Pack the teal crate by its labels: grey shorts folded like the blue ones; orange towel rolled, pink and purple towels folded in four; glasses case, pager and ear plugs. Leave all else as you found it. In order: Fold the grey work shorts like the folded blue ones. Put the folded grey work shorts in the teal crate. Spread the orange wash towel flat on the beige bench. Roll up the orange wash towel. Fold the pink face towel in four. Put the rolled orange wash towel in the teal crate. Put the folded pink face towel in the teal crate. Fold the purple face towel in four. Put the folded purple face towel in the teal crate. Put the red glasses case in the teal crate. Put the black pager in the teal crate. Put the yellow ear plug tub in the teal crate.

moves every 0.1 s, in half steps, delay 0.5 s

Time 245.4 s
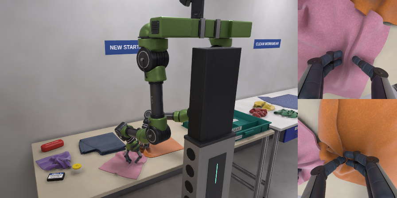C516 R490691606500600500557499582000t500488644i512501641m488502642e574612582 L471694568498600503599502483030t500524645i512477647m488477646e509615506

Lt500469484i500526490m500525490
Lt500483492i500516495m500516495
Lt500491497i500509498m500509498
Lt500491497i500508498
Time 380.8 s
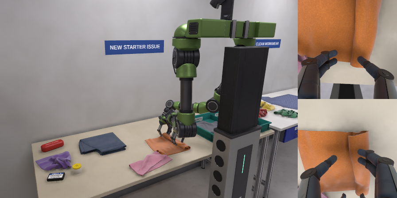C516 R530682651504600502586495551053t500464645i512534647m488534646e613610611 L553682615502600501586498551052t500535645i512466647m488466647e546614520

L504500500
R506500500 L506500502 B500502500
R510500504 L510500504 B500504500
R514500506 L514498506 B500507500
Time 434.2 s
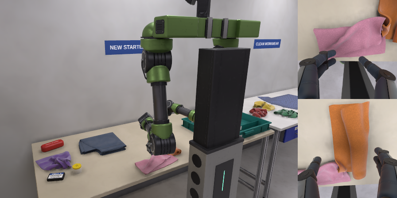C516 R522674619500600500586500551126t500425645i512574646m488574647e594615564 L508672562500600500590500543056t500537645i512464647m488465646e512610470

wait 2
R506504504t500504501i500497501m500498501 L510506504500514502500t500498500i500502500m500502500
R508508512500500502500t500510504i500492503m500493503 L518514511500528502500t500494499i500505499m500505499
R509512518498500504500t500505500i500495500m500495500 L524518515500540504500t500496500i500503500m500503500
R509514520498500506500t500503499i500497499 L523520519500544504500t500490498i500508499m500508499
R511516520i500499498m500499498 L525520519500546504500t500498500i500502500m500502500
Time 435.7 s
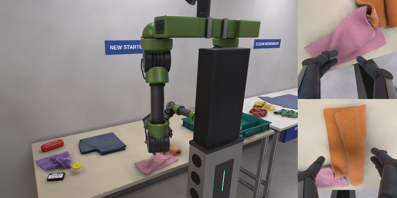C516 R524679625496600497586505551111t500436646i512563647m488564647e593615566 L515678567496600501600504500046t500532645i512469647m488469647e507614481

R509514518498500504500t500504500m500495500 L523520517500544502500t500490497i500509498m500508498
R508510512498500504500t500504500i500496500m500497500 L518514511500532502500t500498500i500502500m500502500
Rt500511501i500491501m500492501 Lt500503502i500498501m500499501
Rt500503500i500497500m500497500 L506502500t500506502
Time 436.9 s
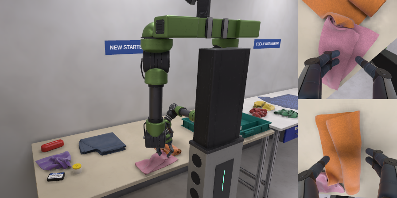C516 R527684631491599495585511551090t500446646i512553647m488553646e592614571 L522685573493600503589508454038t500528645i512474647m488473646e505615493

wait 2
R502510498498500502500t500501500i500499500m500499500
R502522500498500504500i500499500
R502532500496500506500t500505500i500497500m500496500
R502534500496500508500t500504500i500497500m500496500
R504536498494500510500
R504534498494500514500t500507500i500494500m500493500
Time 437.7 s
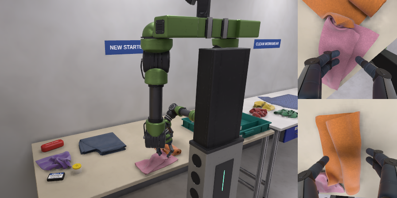C516 R527684631491599495585511551091t500445645i512553647m488554646e591614571 L522685573493600503589508454038t500528645i512473647m488473646e505615494

R502524498494500512500t500506500i500495500
R502514500496500510500t500509500i500492500m500491500
R500506500496500508500t500512500i500488500m500487500
R500502498496500506500t500512500i500488500m500488500
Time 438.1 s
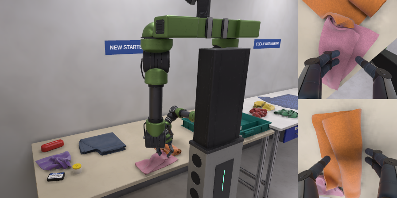C516 R527689632488599492585515551084t500449645i512551647m488550646e591614572 L522685573493600503589508454038t500528645i512473647m488473646e505615494

R500502498496500506500t500512500i500488500m500488500
R500502498496500506500t500512500i500488500m500488500
R500500498496500508500t500512500i500488500m500488500
R500498498496500508500t500505500i500488500m500490500
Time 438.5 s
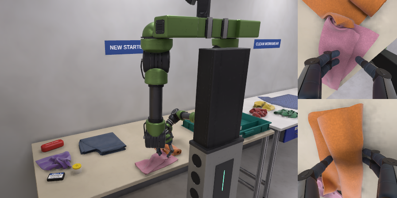C516 R527692632481598489584521550069t500457645i512544646m488542646e591613574 L522685573493600503589508454038t500528645i512473647m488473646e505615494

Rt500505500i500495500m500495500
Ri500495500m500496500
Rt500505499i500498500
Rt500509497i500494498m500493498
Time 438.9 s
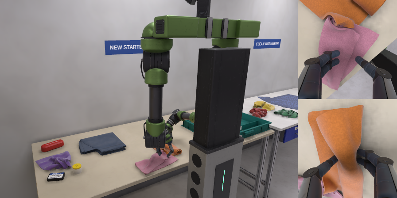C516 R527693632478597487583526549036t500474646i512528646m488526646e590613576 L522685573493600503589508454038t500528645i512473647m488473646e505615494

Rt500514495i500490497m500490497
Rm500491497
Rt500509497i500493498m500493498
Rt500509497
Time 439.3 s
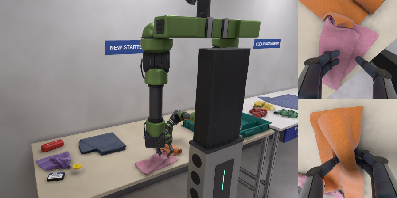C516 R527693632475596485582529549027t500478646i512522647m488521647e591613576 L522685573493600503589508454038t500528645i512473647m488473646e505615494

Ri500494498m500494498
hold
Ri500493498
hold
L500504498
L500514498
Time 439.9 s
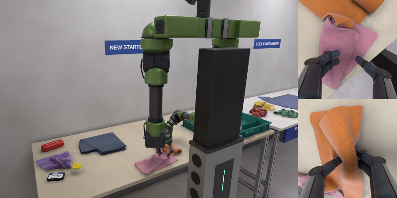C516 R527693632475596485582529549014t500485644i512516645m488515645e591613576 L522685573493600503589508454038t500528645i512473647m488473646e505615494

L500522498
L500528500
L500530500502500502500
L500534498504500506500
L500530498t500498500i500502500m500501500
L498520500t500492498i500507499m500506499
L494508502502500502500t500495500i500505500m500505500
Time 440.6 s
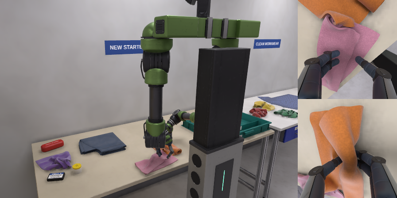C516 R527693632475596485582529549014t500485644i512516645m488515645e591613576 L522688573493600503589508454038t500528645i512473647m488473646e505615494

L492502502502500502500t500496500i500504500m500504500
R500500498 L492500502t500497501i500504500m500504500
L492500504502500504500t500496500i500505500m500504500
L492498504t500496500m500504500
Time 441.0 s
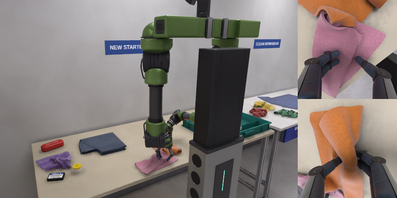C516 R527693632475596485582529549014t500485644i512516645m488515645e591613576 L522692573491599505588510455036t500527645i512474647m488474646e505615494

L492498504t500496500i500504500m500504500
L492498502502500502500t500496500i500505500m500504500
L492498502t500496500m500504500
L494498500502500502500t500496500i500504500m500504500
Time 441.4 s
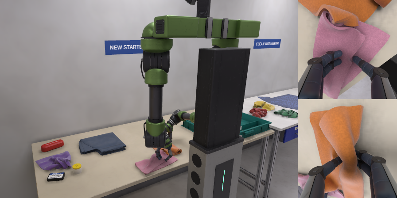C516 R527693632475596485582529549014t500485644i512516645m488515645e591613576 L521693573490599505588511455024t500521645i512480646m488480646e505615495

L496498500t500496500m500504500
Lt500494497i500505498m500505498
Lt500486494i500512496m500511496
Lt500481490i500516493m500515494
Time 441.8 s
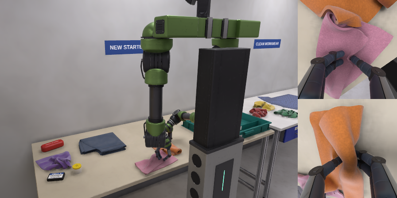C516 R527693632475596485582529549014t500485644i512516645m488515645e591613576 L520693574488599506588513455014t500516645i512486646m488484646e505615495

Lt500485492m500512495
hold
Lt500486493
hold
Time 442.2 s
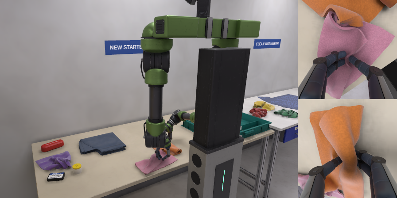C516 R527693632475596485582529549014t500485644i512516645m488515645e591613576 L519693574488599507588514455004t500510644i512490646m488489645e505615495

hold
L504494496
L508490494
L510486494
L512484494
L512482494
L512482494
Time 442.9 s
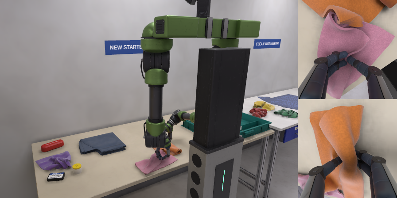C516 R527693632475596485582529549014t500485644i512516645m488515645e591613576 L519692574488599507588514455000t500507642i512492645m488493644e505615495

L516486493
L522488491
L526492487
L528492487
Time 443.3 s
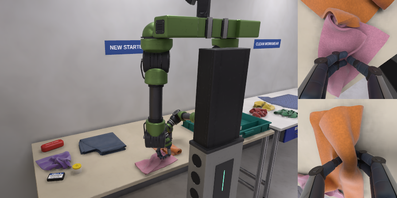C516 R527693632475596485582529549014t500485644i512516645m488515645e591613576 L520690574488599507588514455000t500507642i512492645m488493644e505615494

L528494487
L528494487
L526498487
L526502487
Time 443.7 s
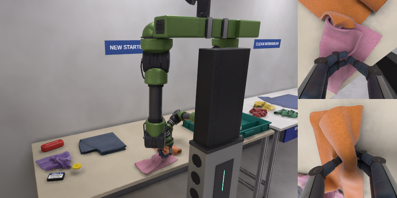C516 R527693632475596485582529549014t500485644i512516645m488515645e591613576 L524688573487599507588514455000t500507642i512492645m488493644e504615493

L524506487
L524508487
L524510487
L524510487
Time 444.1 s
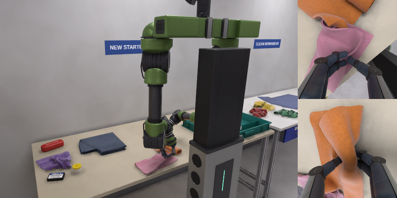C516 R527693632475596485582529549014t500485644i512516645m488515645e591613576 L528687571487599507588514455000t500507642i512492645m488493644e504615492

hold
hold
L504500496
hold
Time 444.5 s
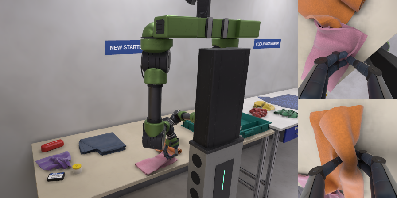C516 R527693632475596485582529549014t500485644i512516645m488515645e591613576 L532689569487599507588514455000t500507642i512492645m488493644e503615491

hold
hold
L496510500502500504500
L492520500
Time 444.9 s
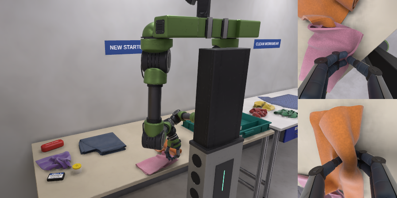C516 R527693632475596485582529549014t500485644i512516645m488515645e591613576 L534689568487599507588514455000t500507642i512492645m488493644e502615491

L498518498498500498500t500492497i500508497m500505498
L504510494494500488500t500502501i500499500m500497501
L512498492493500484500t500517503i500485501m500484502
L514492490492500486500t500511503i500492501m500491502
L514482490494500490500t500516502i500486501m500486501
L510474492t500505501i500495501m500495501
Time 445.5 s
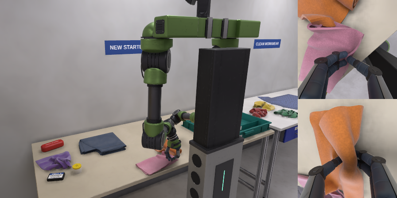C516 R527693632475596485582529549014t500485644i512516645m488515645e591613576 L534691568486599507588515455000t500507642i512492645m488493644e502615491

L508468494498500496500t500509500i500491500m500491500
L506468496i500494500
L504476496
hold
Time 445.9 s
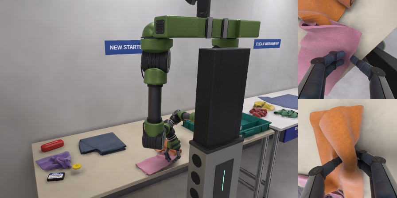C516 R527693632475596485582529549014t500485644i512516645m488515645e591613576 L535692567493600504589508454017t500518645i512484646m488483646e503615491

hold
hold
hold
L480494493498488498500i500499500
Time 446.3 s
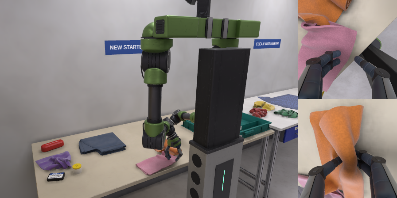C516 R527693632475596485582529549014t500485644i512516645m488515645e591613576 L536687566496600502589505454035t500527646i512475646m488474647e503615491

L460488489496474498500m500499500
L442484484496464496500
L437482482496460496500t500501500i500499500
L435482482496460496500
L435482482494460496500i500499500m500499500
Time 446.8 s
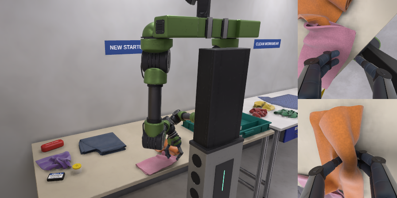C516 R527693632475596485582529549014t500485644i512516645m488515645e590613576 L537686566496600502589504454039t500529645i512473647m488472646e503615490

L435482482494460498500
L434482484494460498500t500501500i500499500
L435482482494458498500
L435484480494458498500
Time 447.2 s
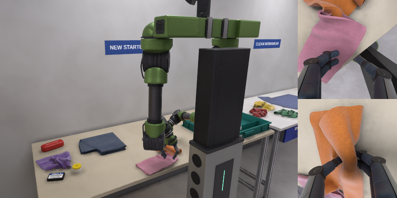C516 R527693632475596485582529549014t500485644i512516645m488515645e591613576 L529683564498600499595501469040t500529645i512472647m488472646e503614485

L433494474494458496500
L431506470494458496500
L429516466494458496500
L429520464494456496500
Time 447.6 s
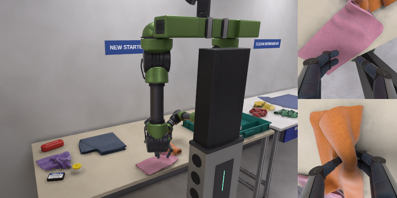C516 R527693632475596485582529549014t500485644i512516645m488515645e590613576 L517680561502600496600498494042t500530645i512471647m488471646e508613479

L429520462492456496500
L429520460492456496500
L429520460492456496500
L431520462494460496500
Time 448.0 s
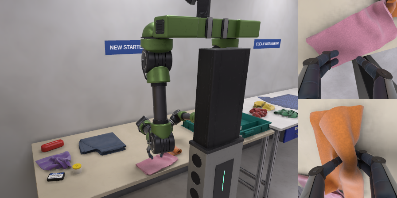C516 R527693631475596485582529549014t500485644i512516645m488515645e590613576 L506680557506600493598495518043t500531645i512471647m488471646e514612477

L451514472496470498500
hold
hold
hold
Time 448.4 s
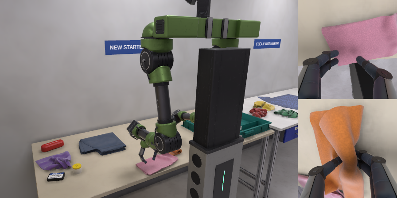C516 R527693631475596485582529549014t500485644i512516645m488515645e590613576 L496682552511599492592493539043t500531645i512471647m488471646e519612478

hold
hold
L502510500500496500500t500499500
L504522502502494500500i500501500
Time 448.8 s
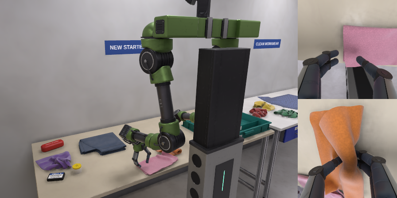C516 R527693632475596485582529549014t500485644i512516645m488515645e590613576 L487685548515599492582492556043t500531645i512471647m488471646e523612482

L506530504502490500500t500496499i500503499m500503499
L506534504504490500500t500499500i500501500m500500501
L506536502504492498500t500496500i500503500m500503500
L504536500i500503500m500503500
L504526502504498498500i500502500
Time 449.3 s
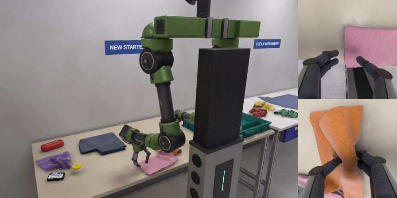C516 R527693631475596485582529549014t500485644i512516645m488515645e590613576 L487686547514599491582493557043t500531645i512471647m488471646e523612482

L506514504504498496500t500492498i500507499m500507499
L508504504t500496500i500504500m500505500
L508502504t500496501i500504501
L510500504t500497501i500503501m500504501
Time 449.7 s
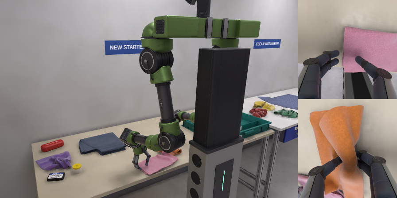C516 R527693631475596485582529549014t500485644i512516645m488515645e590613576 L488692548515599494579492561037t500527645i512473646m488473647e523612482

L510500504t500496501i500504501m500504501
L510500504498502502500t500496500i500505500m500505500
L510500504496502504500t500495500i500505500m500506500
L510500504494502508500i500506500
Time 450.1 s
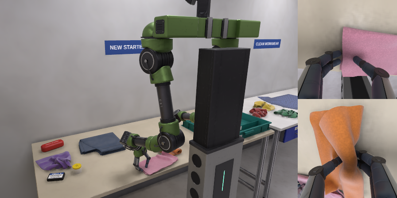C516 R527693631475596485582529549014t500485644i512516645m488515645e590613576 L489694549517598496578489562026t500521645i512478646m488478646e523612483

L508498504494502508500t500497499i500502499m500503499
Lt500489496i500508497m500509497
L504500500498500504500t500483492i500513495m500514494
Lt500484493
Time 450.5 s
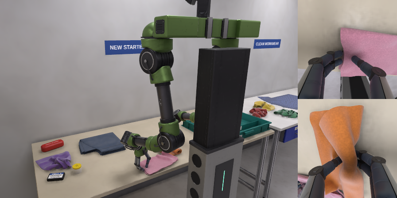C516 R527693631475596485582529549014t500485644i512516645m488515645e590613576 L490694550517598496578489562020t500518646i512481647m488481647e522612482

Lt500488494i500510496m500510496
Lt500487494i500511496m500511496
hold
Lt500487493m500511495
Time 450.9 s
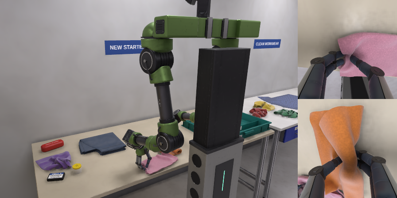C516 R527693632475596485582529549014t500485644i512516645m488515645e590613576 L491694551513599492579495561006t500511644i512487645m488488646e521612481

Lt500486493i500512495m500512495
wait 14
L504488500494502508500
L506478502487502518500
L508470504481504525500
L508468506481502527500
L510468508485502522500
